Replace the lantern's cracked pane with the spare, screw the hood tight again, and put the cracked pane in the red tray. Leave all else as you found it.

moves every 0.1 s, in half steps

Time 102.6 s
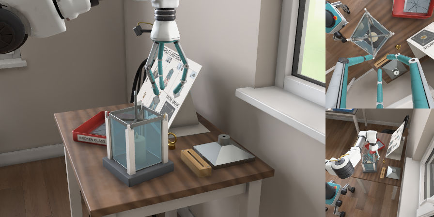C520 R504588529499600499572501570050t500468700i527515699m473516699e518493439

R612566536501488497500
R611570535501488497500
R609574535501488497500
R609576535502488499500
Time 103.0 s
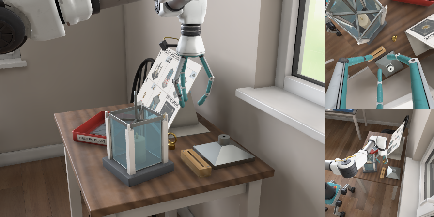C520 R522600535499600499566501575050t500468700i527515699m473516699e518501445

R607578534502488499500
R605580534501490497500
R602584533501490497500
R596586531501492497500
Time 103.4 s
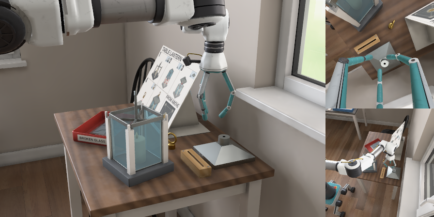C520 R540614542499600500562501579050t500468700i527515699m473516699e517516453

R579584524501492497500
R559576515
R533558506
R515538502
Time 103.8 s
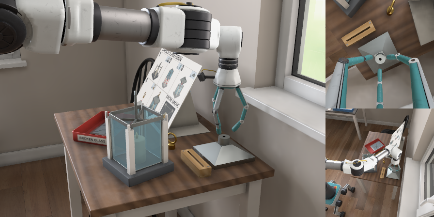C520 R550626545499600500559501580050t500468700i527515699m473516699e512532462

R503520497
R499508496
hold
R496498495
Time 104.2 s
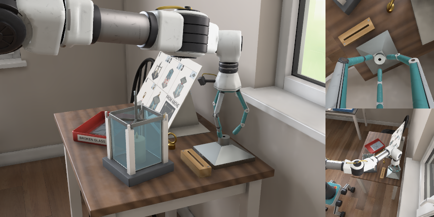C520 R551629545500600500559500581050t500468700i527515699m473516699e511534463

hold
hold
hold
R494512495
R492528496
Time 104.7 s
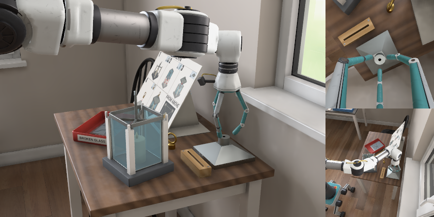C520 R551629545500600500559500580050t500468700i527515699m473516699e511534463

R492534494
R492528496
R496516495
hold
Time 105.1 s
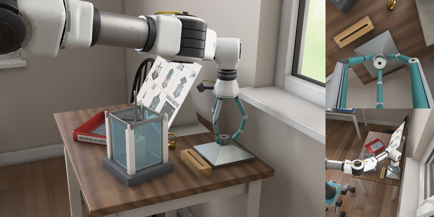C520 R550635545500600500559500581050t500468700i527515699m473516699e509538464

hold
R496498495
hold
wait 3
R496494493
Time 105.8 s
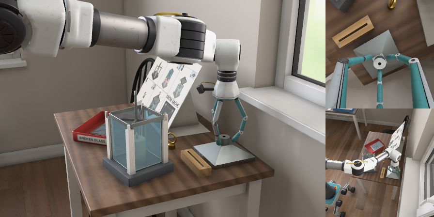C520 R550635545500600500559500580050t500468700i527515699m473516699e509538464

hold
hold
hold
Rt500504500i498499500m502499501
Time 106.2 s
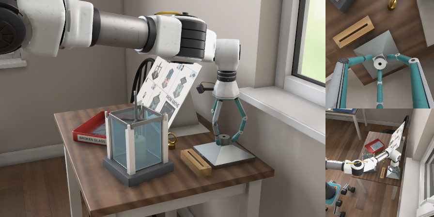C520 R550635545500600500559500581050t500468700i527515699m473516699e509538464

Rt500509499i493496500m506496500
Rt500511500i490494500m510494500
Rt500508498i490494497m510494497
Rt500518494i477487491m524486491
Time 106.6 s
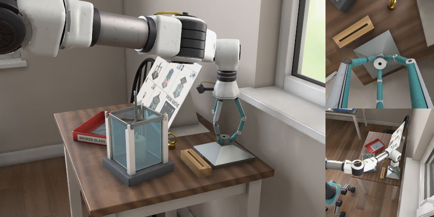C520 R550635545500600500559500581032t500479699i520510699m480512699e509538464

Rt500529488i463480482m537478482
R498490494t500532487i460479480m541477480
R498468494500498500500t500530488i461479481
R496440495m541476480
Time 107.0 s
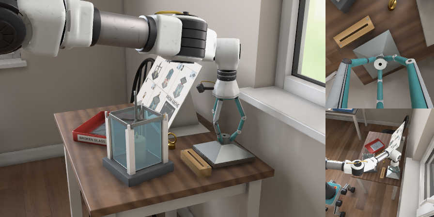C520 R550634545500600500559500581029t500482697i518510698m481512699e510537464

R494404494500498500500t500528489m541475479
R491374492500496500500
R486358490500494500500
R482352489500492500500
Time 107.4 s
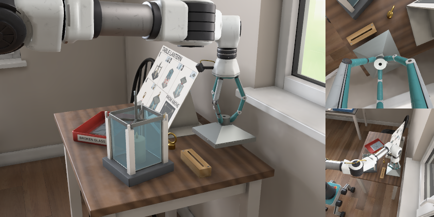C520 R549618545500600500557500582029t500482697i518510698m481512699e513527460

R473354487500492500500i460480481
R464354486500492500500
R452360481500492500500
R438366477501490502500
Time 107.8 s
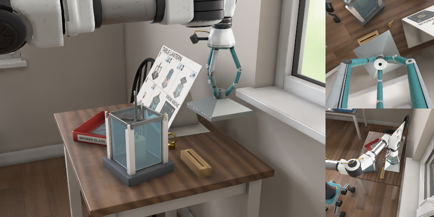C520 R543592543500600500553500585029t500482697i518510698m480512699e517516454

R422378472501490502500
R406390468501490502500e510456464
R393406466500490500500
R384420463500490500500
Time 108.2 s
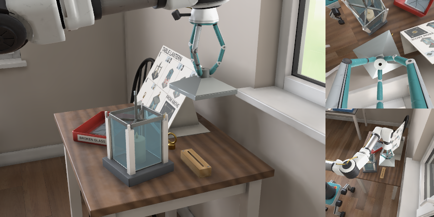C520 R530576539500600500549500587029t500482697i518510698m480512699e519505446

R376434459498490501500
R370444459499490503500i460481481m541474479
R365454458499490503500
R365464456501492502500
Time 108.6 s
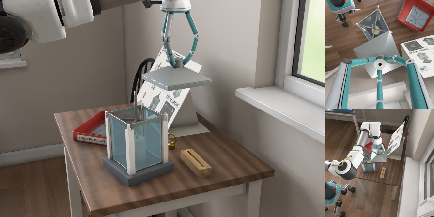C520 R507566532501600500543500590029t500482697i517511698m479511699e519500441

R363474457501492502500
R365484456m542476479
R377498461499494503500
R398514467
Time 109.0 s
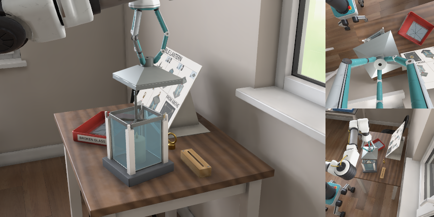C520 R488564527501600501540499592029t500482697i517511698m479511699e519498440

R430534478499496503500
R460546487
R483556493
R494556495t500527490i462479481m543477479
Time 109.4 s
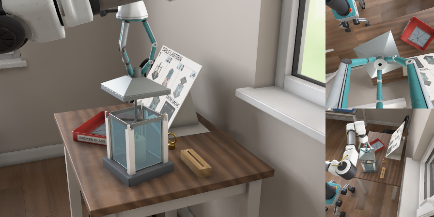C520 R479573524500600500539500592029t500482697i517511698m479511699e519500441

R497548497
R499534496
R499520496
R499510496
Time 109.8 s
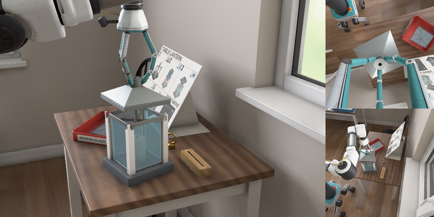C520 R479579524500600500539500592029t500481697i517511698m479511699e519499441

hold
Rm543477478
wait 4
R497496499
hold
hold
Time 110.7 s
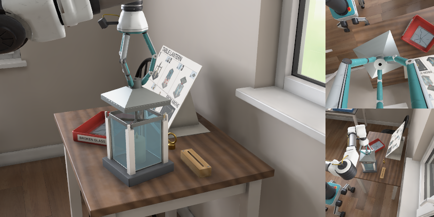C520 R479580524499600500539500592029t500481697i517510698m480512699e519499441

R499496498
R499496498
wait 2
R497498497501498497500
R494502495505492494500
R494506495506490492500t499527490i461481481m544477477
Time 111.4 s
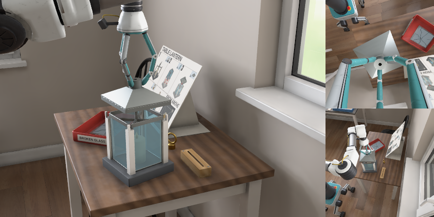C520 R479580524500600500538500592029t500481697i517510698m480512699e519499441

R494508495
R497508497
R497510497
R497510497
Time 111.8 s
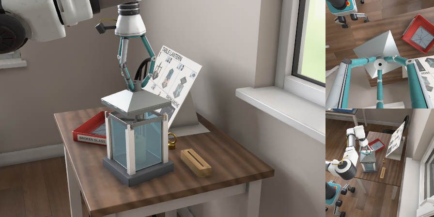C520 R479582524503600502534497594029t500482697i517511698m480512699e519499441

R497510497
R499510496
R499512496
R499512496t499526491m544478477
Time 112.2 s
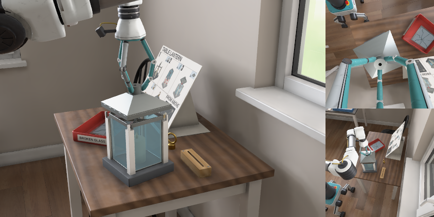C520 R479585524503600502534497594029t500482697i517511698m480512699e519499441

R497510499
R497510499
R497510499
R499512498
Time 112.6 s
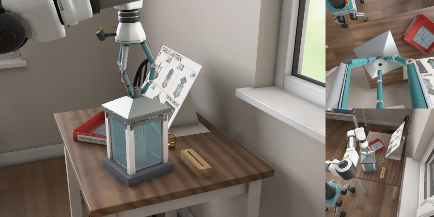C520 R479587524503600502534497594029t500481697i517510698m480512699e519500442

R499512496
R497512497
R497510497
R497510499
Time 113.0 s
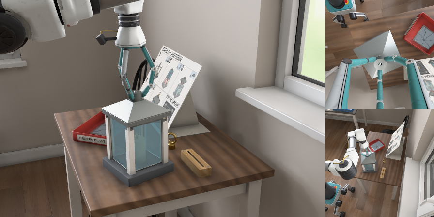C520 R479589524503600502534497594029t500482697i517511698m480512699e519500442

R499510498
R499508498
R499506498
R497504497
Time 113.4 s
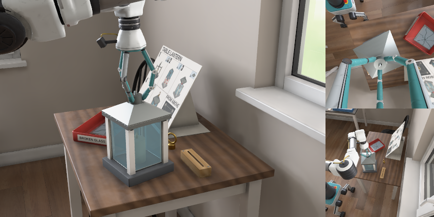C520 R479592524503600502534497594029t500481697i517510698m480512699e519500442

hold
hold
R499496498t499525491
hold
hold
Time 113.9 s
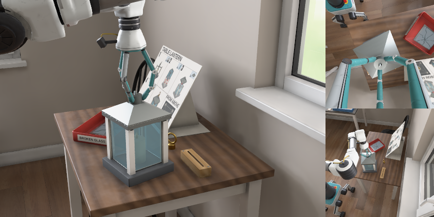C520 R479592524503600502534497594029t500481697i517510698m480512699e519500442

Rt499525492m545477476
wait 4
Rt499524492i463482483m543478478
R497500497t499512497i482491494m522489492
R497502497t500499500i500500501m500500501
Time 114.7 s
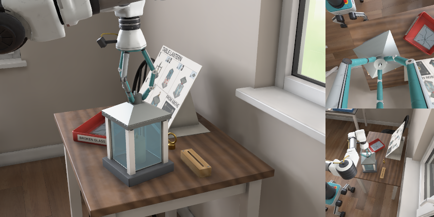C520 R479592524503600502534497594029t500481698i518510698m480512699e519500442

Ri501500500m499501500
R497496497t500499500i501501500m499501500
R497478497t500498500i501501499m499501499
R499454498t500497500i502502500m498501500
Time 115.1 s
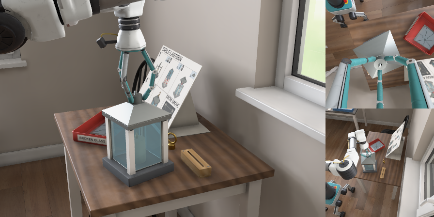C520 R479591524503600502534497594035t500479698i520512699m477514699e519500442

R503436497500494500500t500490501i508505500m493504500
R514432498500486500500t500488501i509505501m493504500
R541450504500470500500i508504501
R569474514498454501500
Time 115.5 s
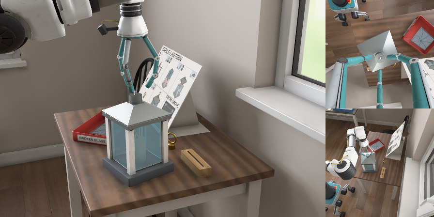C520 R481582524503600503528496596055t500466699i529517699m470518699e519497440

R594506532496428499500t500498500
R606530551496406499500
R601550569497388499500
R588564580497378499500
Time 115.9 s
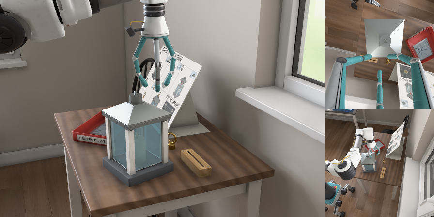C520 R497585532501600501481499598058t500465699i530518700m470518699e519500442

R567572586497374499500
R549580590499372496500
R530590591499372498500t500500501
R517600587499372498500
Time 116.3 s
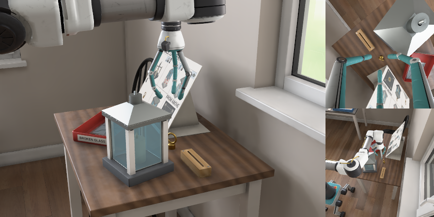C520 R507598547500600501421500561058t500464699i530518700m470518699e517516454

R505612576499378498500
R496622562499386498500
R492620542501406497500
R493610523501426497500
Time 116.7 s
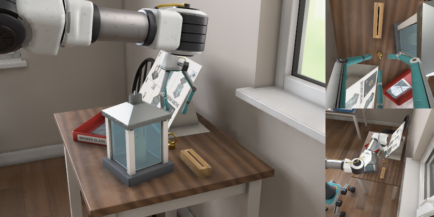C520 R508618558499600499400499501058t500465700i530518700m470518699e509535466

R494582508501454497500
R496554501502476499500
R497528499e490512509
R499512496
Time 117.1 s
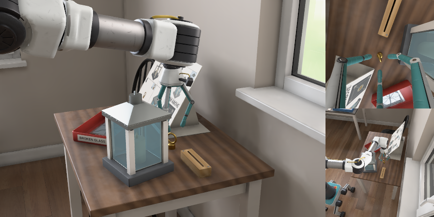C520 R507629560500600499402499480058t500465700i530518700m470518699e506540468

hold
R497498497
hold
hold
hold
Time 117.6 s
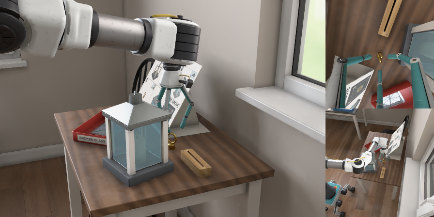C520 R507630560500600500402500480058t500465700i530518700m470518699e506540468

R499516498
R499536498
R497552497
R497558497
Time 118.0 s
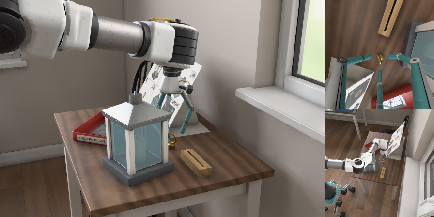C520 R507636560499600500402499480058t500465700i530518700m470518699e505542469

R497558497
R499558496
R499548496
R499534496
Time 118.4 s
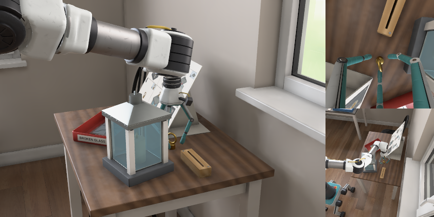C520 R507646560499600500402499480058t500465700i530518700m470518699e502547470

R499520496
R499510496
hold
hold
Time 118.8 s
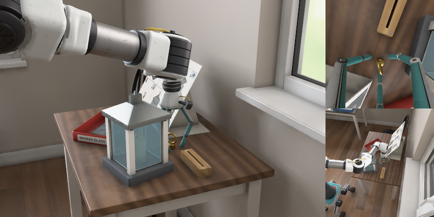C520 R507648560500600500402500480058t500465700i530518700m470518699e502548470

hold
Rt500504500i497499500m502499501
Rt500509500i493496500m507496501
Rt500513500i489494500m510494500
Rt500513500i489494500m511493500
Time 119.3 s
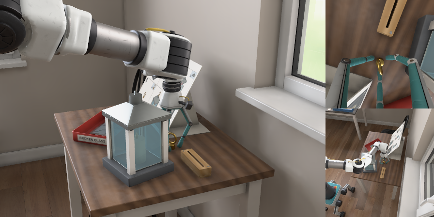C520 R507648560500600500402500480041t500474700i523514700m476514700e502548470

Rt500506500i490494500m511493500
Rt500506500i496497500m505497500
Rt500503499m502499499
Rt500508498i493496497m508496497
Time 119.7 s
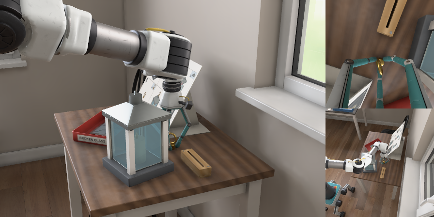C520 R507648560500600500402500480023t500483700i516509700m484509700e502548470

Rt500512496i486492494m514491494
Rt500514495i482490493m517489493
R497492497m518489493
R497470497500494500500i482490493
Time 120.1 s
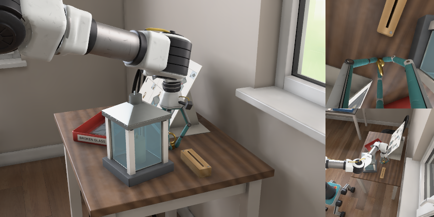C520 R507648560500600500402500480019t500485699i514508699m486509699e502548470

R497442497500488500500t500513496m519489493
R496404495502474499500i481490492m519488492
R495378491500458500500t500514495
R491362486500442500500t500516494i478488491m522487490
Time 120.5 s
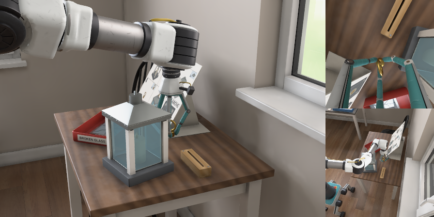C520 R507636559500600500405500468019t500485699i514508699m485509699e505542468

R486356481500430500500t500517494i477487491m524486490
R478358471500420500500i477488490m524486489
R472358463500414500500
R464364451498410501500
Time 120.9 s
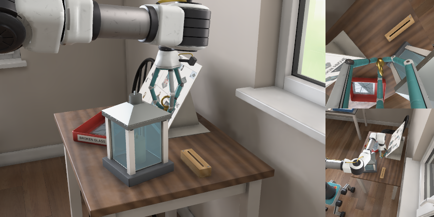C520 R503610555500600501432501427019t500486698i514508698m486509699e511530463

R454370441498406501500
R447380431498406501500
R440388422500408500500
R436396415498412501500i476489490
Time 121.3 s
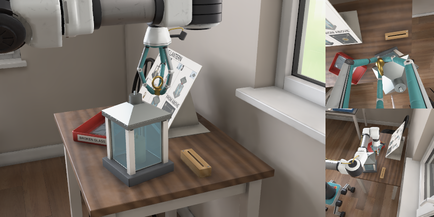C520 R496593546501600501472501404019t500486698i514508698m486509699e516517455

R430404411498416501500e518436444
R428416409498426501500
R430432411499436503500
R441462424499452503500
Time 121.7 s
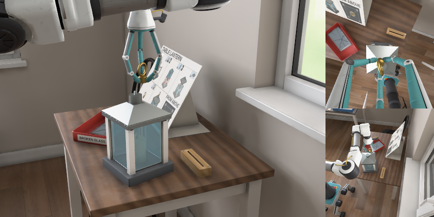C520 R485579532501600501516501401019t500486698i513508698m486509699e519506445

R454492441499466503500
R472514465498480501500i476490490m524486490
R486520483
R496516493498496501500
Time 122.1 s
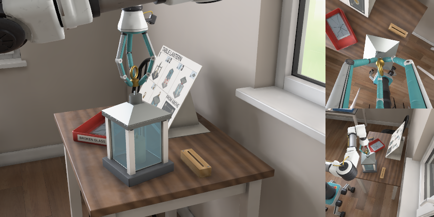C520 R479580524500600500531500405019t500486698i513509698m485509699e520502441

R497510497
hold
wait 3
R499498498
R500500500
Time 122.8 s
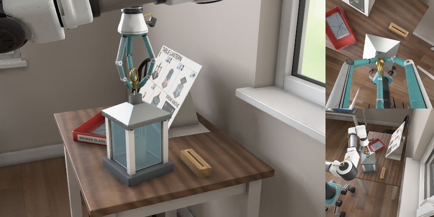C520 R479581524500600500532500405019t500486698i513509698m485509699e520502442

R500504500
R499506498
R499506498t500515494i475491490m525487489
R499506496
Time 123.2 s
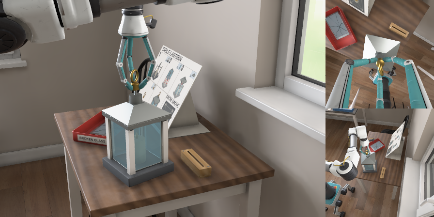C520 R480583525500600500532500405019t500486698i513509698m485509699e520503442

R497506497
R497508497
R497508497
R497506497t500514496i476489490
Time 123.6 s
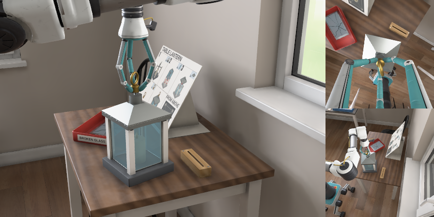C520 R480584525500600500532500405019t500487698i513510698m485510699e519503442

R499506496
R499506496
R499506496
R497504497m527487488
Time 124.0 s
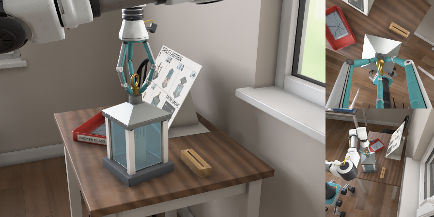C520 R480586525500600500532500405019t500486698i513509698m485509699e520503442

Rm526488490
hold
hold
R499500496500544500500
